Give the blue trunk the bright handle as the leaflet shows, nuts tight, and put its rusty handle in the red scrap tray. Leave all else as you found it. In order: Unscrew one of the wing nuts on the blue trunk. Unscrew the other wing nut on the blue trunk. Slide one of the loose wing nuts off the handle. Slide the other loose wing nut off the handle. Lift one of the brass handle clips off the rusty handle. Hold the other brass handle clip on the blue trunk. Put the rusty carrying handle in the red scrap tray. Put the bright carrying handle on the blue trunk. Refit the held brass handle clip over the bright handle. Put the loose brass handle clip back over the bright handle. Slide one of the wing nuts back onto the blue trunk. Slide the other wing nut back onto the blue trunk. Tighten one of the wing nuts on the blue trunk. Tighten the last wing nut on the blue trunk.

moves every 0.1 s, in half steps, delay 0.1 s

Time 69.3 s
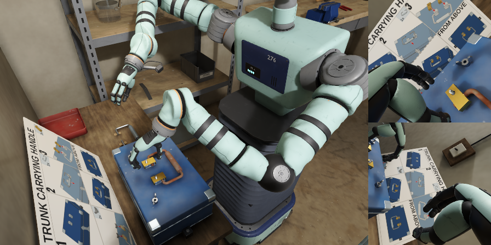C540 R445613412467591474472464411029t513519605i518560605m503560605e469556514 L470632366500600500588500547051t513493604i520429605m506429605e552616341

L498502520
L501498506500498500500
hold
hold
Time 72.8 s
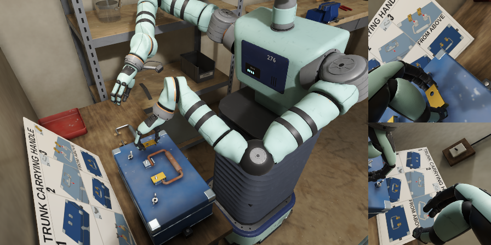C540 R445613413467591474472464411029t513519605i518560605m503560605e469556514 L468638387500600499586500551035t513485604i520437606m505437605e543614351

L502514499t500494499i499503499m500503499
Lt500498500i500501500m500501500
Lt500501500i500499500m500499500
Lt500501500i500498500m500498500
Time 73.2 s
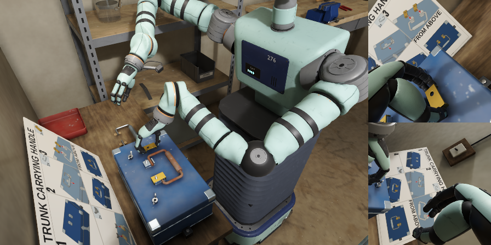C540 R445612412467591474472464411029t513519605i518560605m503560605e469556514 L468641387500600500586500551035t513485604i520437605m505437605e544614351

L504498500t500502500i500498500m500498500
Lt500502500i500497500m500497500
Lt500506500i500493500m500495500
Lt500507500i500491500m500494500
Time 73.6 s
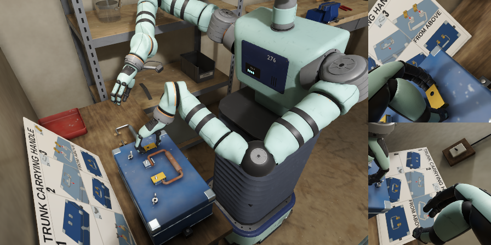C540 R445612412467591474472464411029t513519605i518560605m503560605e469556514 L468641387500600500586500551039t513487604i520435606m505435605e544615351

Li500492499m500494500
Lt500502500i500495499m500495500
Li499500500
Li500502500m500497500
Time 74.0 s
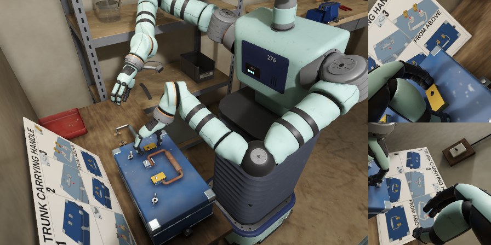C540 R445613412467591474472464411029t513519605i518560605m503560605e469556514 L468641387500600500586500551054t512493605i520426605m505428605e544615351

Li500503500
Lm500499500
hold
L502492499
L503474501m500501500
L504456495m500502500
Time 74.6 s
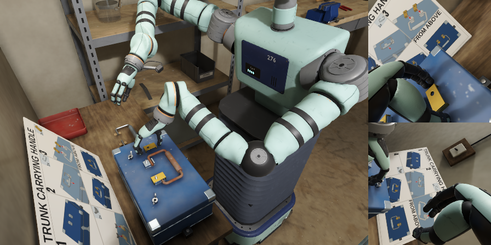C540 R445613412467591474472464411029t513519605i518560605m503560605e469556514 L468641387500600500586500551053t512493604i520428605m505426605e544614351

L513454474
L521460448
L526474422
L529490407
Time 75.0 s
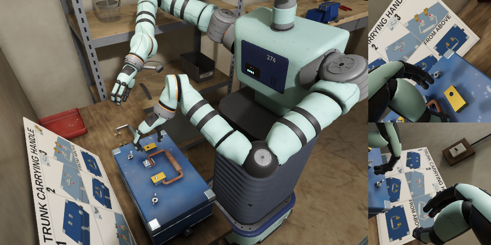C540 R445613413467591474472464411029t513519605i518560605m503560605e469556514 L470632381500600500586500551052t512493604i520428605m505428605e545612346

L531500410
L529504418
L523506436
L516506456
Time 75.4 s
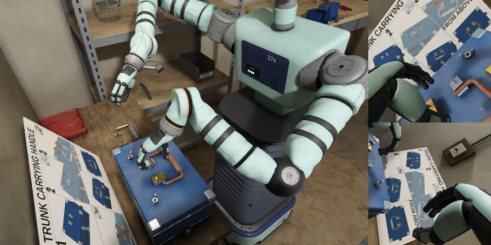C540 R445613412467591474472464411029t513519605i518560605m503560605e470556514 L476632363500600500586500551052t512493604i520428605m505428605e556613334

L509504476
hold
hold
hold
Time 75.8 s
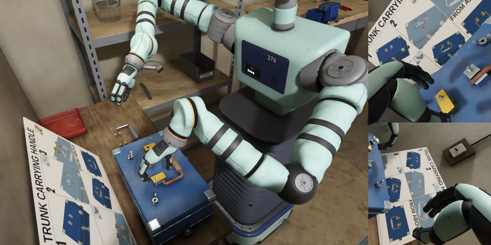C540 R445613412467591474472464411029t513519605i518560605m503560605e470556514 L478633355500600500586500551052t512493604i520428605m505428605e560613331

L503510501
L503522501
L503526501
L503524501
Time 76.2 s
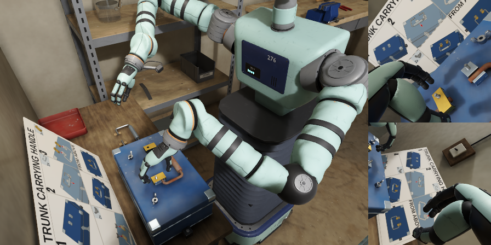C540 R445613412467591474472464411029t513519605i518560605m503560605e470556514 L478635355500600500586500551052t512493604i520428605m505428605e560615332

L503512501
hold
hold
Lt500495500i500506500m500505500
hold
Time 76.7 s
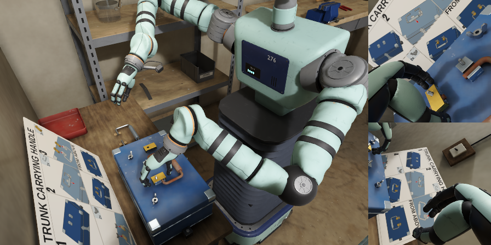C540 R445613412467591474472464411029t513519605i518560605m503560605e470556514 L478640355500600500586500551052t512493604i520428605m505428605e561616332

Lt500495500i500506500m500505500
Lt500496500i500505500m500505500
Lt500496500i500505500m500505500
L503498501t500496500i500504500m500505500
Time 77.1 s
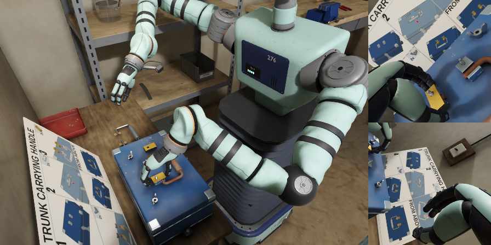C540 R445613412467591474472464411029t513519605i518560605m503560605e470556514 L478640355500600500586500551040t513488605i520435605m505434605e561616332

Lt500496500i500499500m500505500
Lt500499500i500501500m500501500
Lt500495499i500503500m500502499
Lt501492499i499505500m500503499
L503490501
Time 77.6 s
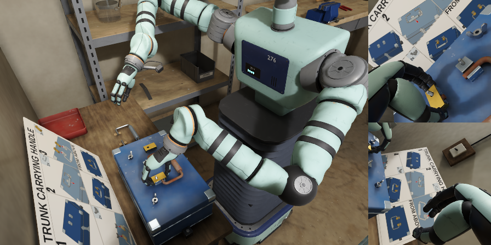C540 R445613412467591474472464411029t513519605i518560605m503560605e470556514 L478640355500600500586500551036t513486605i520437605m505437605e561616332

L503478501t501492499i500505499m500505499
L503468498
L501462495t500492499i500505499
L502456487499500505500
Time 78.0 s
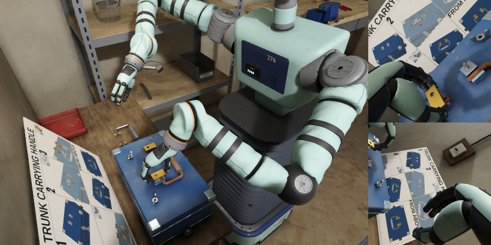C540 R445613412467591474472464411029t513519605i518560605m503560605e470556514 L478635355500600500586500551035t513485605i520438605m506438605e561615332

L499452475498500508500
L498444462496500509500
L498436453495500512500
L498436453496500514500
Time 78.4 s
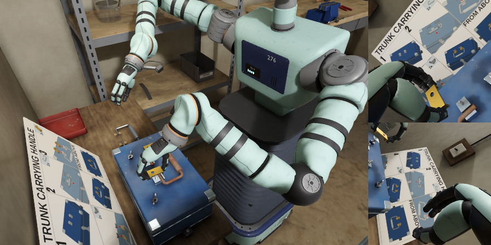C540 R445613412467591474472464411029t513519605i518560605m503560605e470556514 L477624348494600498586506551035t513485605i520438605m506438605e561610329

L498440457495500512500
L497446463494500510500
L499456470496500509500
R511496491501504497500 L501472481
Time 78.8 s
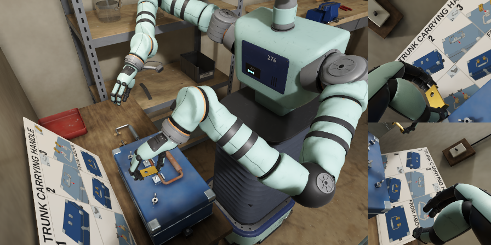C540 R445612412467591474472464411029t513519605i518560605m503560605e470556514 L476612339485599495585515551035t513485605i520438605m506438605e563605324

R526496478501510495500 L502486492
R542496461502516492500
R556498449503522489500
R566496438502526487500
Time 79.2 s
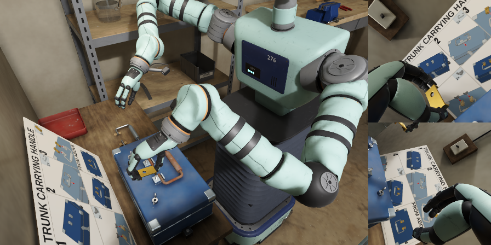C540 R451613406470593478462467414029t513519605i518560605m503560605e467556508 L475610337484599494585517551035t513485605i520438605m506438605e564603323

R570494433503528485500e480484382
R574496433503530485500e490478369
R574496433504530486500
R573496431503530485500
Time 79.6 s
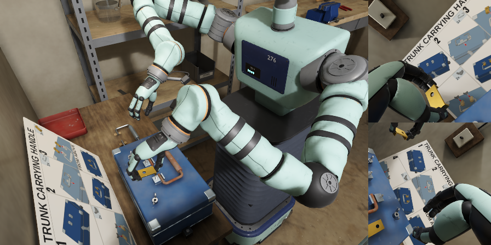C540 R467613392477596486440474424029t513519605i518560605m503560605e462553484 L475610337484599494585517551035t513485605i520438605m506438605e564603324

R573498431503530485500
R566510438504528486500
R557532448502524487500
R543552463501520490500e529520418
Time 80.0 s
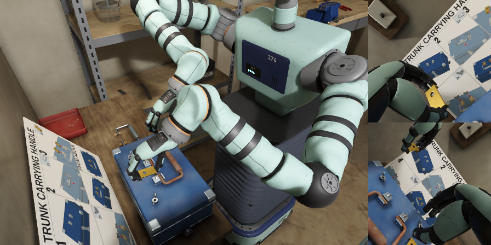C540 R482615377485599493422484439029t513519605i518560605m503560605e467549457 L476610337484599494585517551035t513485605i520438605m506438605e564603324

R528564477500514493500
R518562487499510494500
R512550493500508496500
R509530495
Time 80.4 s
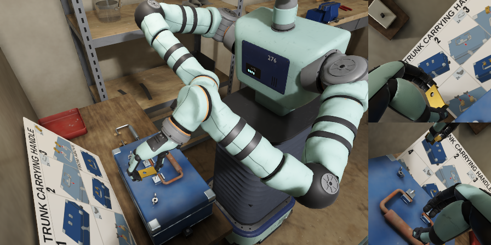C540 R488629372490599495416489448029t513519605i518560605m503560605e472555442 L476610337484599494585517551035t513485605i520438605m506438605e564603324

R504510500499500498500
R502500503 Lt502491498
hold
hold
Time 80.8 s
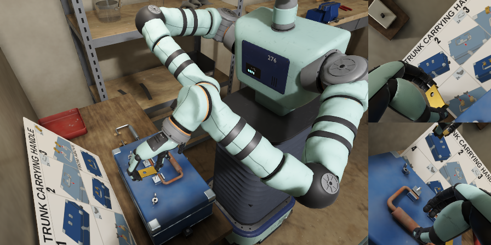C540 R489632371491599495415490448029t513519605i518560605m503560605e473558440 L476610337484599494585517551035t513485604i520438605m506438605e564603324

hold
hold
R500498504 L500496504t500492499
hold
hold
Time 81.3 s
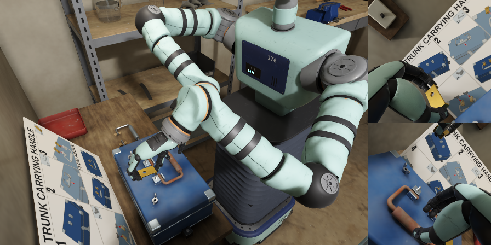C540 R489632371491599495415490448029t513519605i518560605m503560605e472558440 L475610337484599494585517551035t514485604i520438605m506438605e563603324

R499496503
hold
R501498502
R501508502
R501518502500502500500
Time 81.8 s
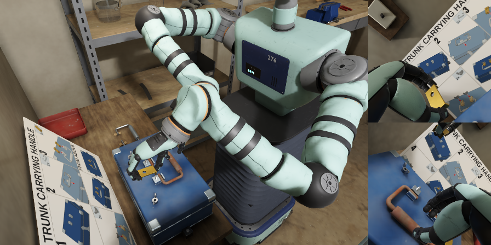C540 R488632371491599495415490448029t513519605i518560605m503560605e472558440 L475610337484599494585517551035t513485604i520438605m506438605e563603324

R501522502
R503522501
R501522502
R501518502
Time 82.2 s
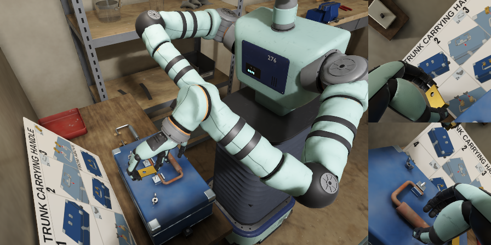C540 R488637371491600495414490449029t513519605i518560605m503560605e472562439 L475610337484599494585517551035t513485604i520438605m506438605e563603324

R501510502
hold
hold
Rt500503500i500498500m500498500 Lt499491499
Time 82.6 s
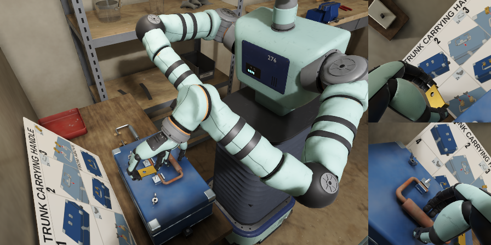C540 R488640371491600495414490449029t513519605i518560605m503560605e472564438 L475610337484599494585517551035t513485604i520438605m506438605e563603324

Rt500506500i500496500m500496500
Ri500496500m500496500
Rt500505500i500496500m500496500
Rt500504500i500496500m500496500
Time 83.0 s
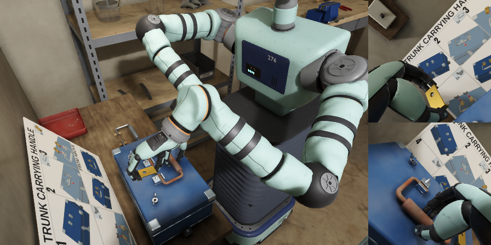C540 R488640371491600495414490449020t513524605i518556605m504557605e472564438 L475610337484599494585517551035t512485604i520438605m506438605e563603324

Rt500505500i500496500m500496500
Rt500505500i500501500m500495500
Rt500504499i500498500m500499500
Rt500509497i500494498m500498499
Rt501514495i499490497m500496498
R501494502t501514495i499490497m500495498
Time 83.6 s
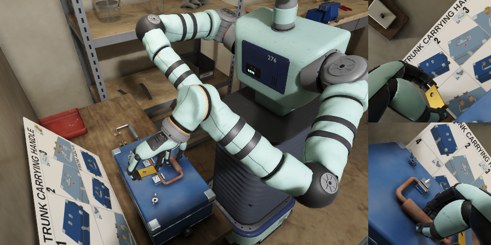C540 R488640371491599495415490449015t513527605i518554605m503554606e472564438 L475610337484599494585517551035t512485604i520438605m506438605e563603324

R501482502t501515495i499489497m500494498
R501468502
R499460505
R493456511498502501500
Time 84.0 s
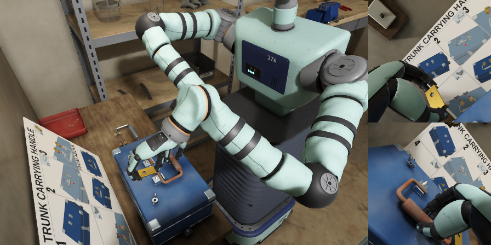C540 R488637371491599495415490449013t513528604i517553606m503553605e472562439 L475610337484599494585517551035t512485604i520438605m506438605e563603324

R477464525498504504500 Lt502491499
R461476539494506506500
R443486552492510507500
R431494564493512509500
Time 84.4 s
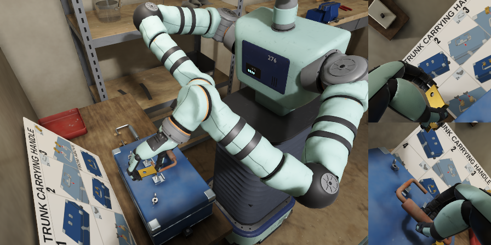C540 R484631375489599493414487451013t513528605i517553606m503553605e469557446 L476610337484599494585517551035t513485604i520438605m506438605e563603324

R426496571492512510500
R426494571492512510500e475500580
R427496573492512510500e480500581
R427496573492512510500
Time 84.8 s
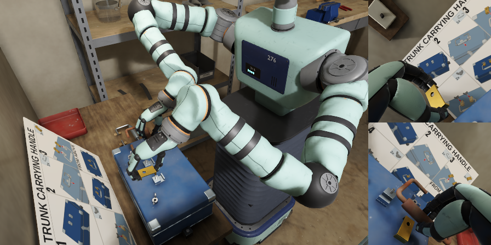C540 R466630390482598487411478461013t513528605i517553606m503553605e463557463 L475610337484599494585517551035t513485604i520438605m506438605e564603324

R428500575492512510500
R430504578493512511500
R436506581496512509500e500510579
R440510584499512505500e507506570 Lt500491499
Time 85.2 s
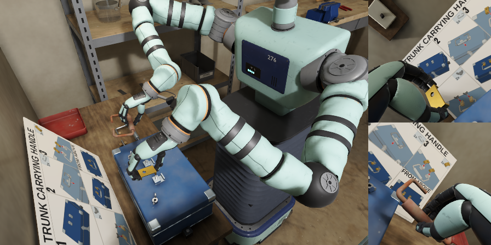C540 R449630407473595483410469470013t513528605i517553606m503553605e460559483 L475610337484599494585517551035t513485604i520438605m506438605e564603324

R446512585500512504500e510506573 L503496501
R449516588502514503500e512508572
R453518590503514501500e516506563
R458524590503512501500e517508557
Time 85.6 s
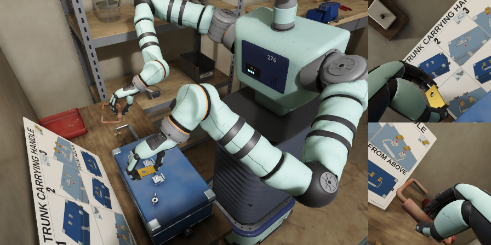C540 R436634426469594485408467479013t513528605i517553606m503553605e463560500 L475610337484599494585517551035t513485605i520438605m506438605e563603324

R459522589504512502500
R459524589505512501500
R450524585505512501500
R441524574504514502500
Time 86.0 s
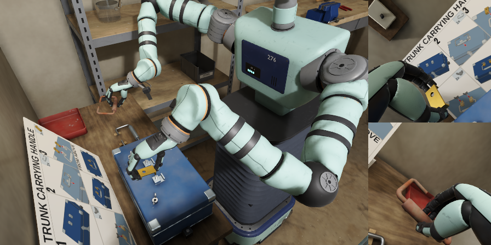C540 R426640446468594491407467487013t513528605i517553606m503553605e467562513 L475610338484599494585517551035t513485605i520438605m506438605e563603324

R426524552503512498500e496506493
R412524528504508491500
R407520499504504486500
R405518477503502485500
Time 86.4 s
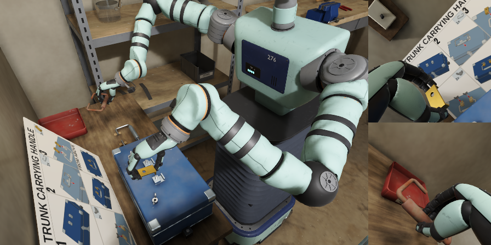C540 R409647459470595496405470493013t513528605i517553606m503553605e467563514 L475610338484599494585517551035t513485605i520438605m506438605e563603324

R405514461502500487500e464516407
R408510454502500487500e468522398
R413504451502500487500e477536405
R423506455501500490500e482552406
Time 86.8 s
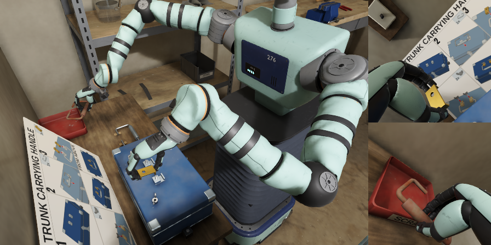C540 R388652453482598499402482494013t513528605i517553606m503553605e461567497 L475610338484599494585517551035t513485605i520438605m506438605e563603324

R437504460500500493500
R456498468500500496500
R480498482
R498496492
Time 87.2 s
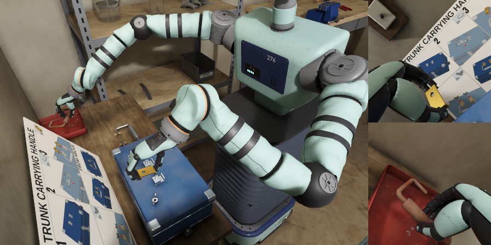C540 R373654445490599500401490494013t513528605i517553606m503553605e458578480 L475610337484599494585517551035t513485605i520438605m506438605e563603324

hold
hold
hold
hold
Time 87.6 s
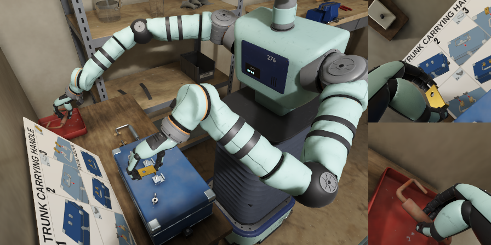C540 R372655444489599499401489494013t513528605i517553606m503553605e458579479 L475610338484599494585517551035t513485605i520438605m506438605e563603324

R506494499
R510494497t500514495i500489496
hold
hold
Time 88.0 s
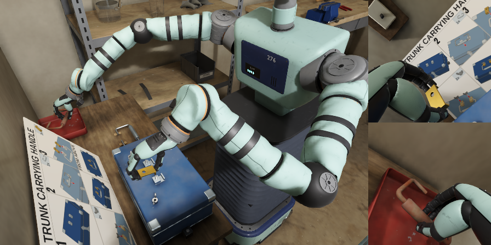C540 R373655443489599499401489494013t513528604i517553605m503553605e458579479 L475610337484599494585517551035t513485605i520438605m506438605e563603324

R504496500
R501508502499498503500
R500524504497498506500
R500534504
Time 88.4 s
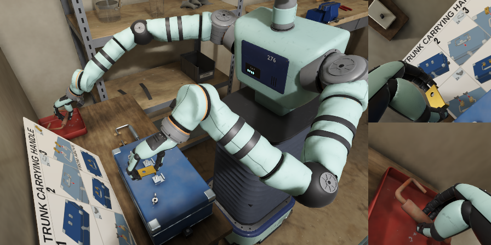C540 R372657444488599499401488493013t512527604i517552605m503553605e458580479 L475610337484599494585517551035t513485605i520438605m506438605e563603324

R503534501
R504526500
R505518501
R505512501 Lt499492499
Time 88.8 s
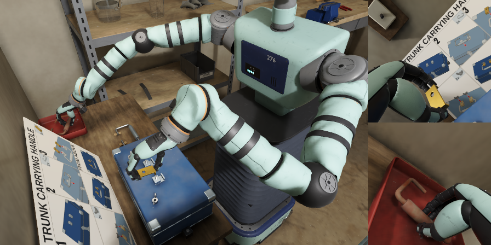C540 R371664444487599498401487493013t512527604i517552605m503553605e459587476 L475610337484599494585517551035t513485605i520438605m506438605e563603324

R507508500t501511497i500493498m500495498
R507502500t500504499i500498499m500498499
Rt500499500i500501500m500501500
Rt500499500i500501500m500501500
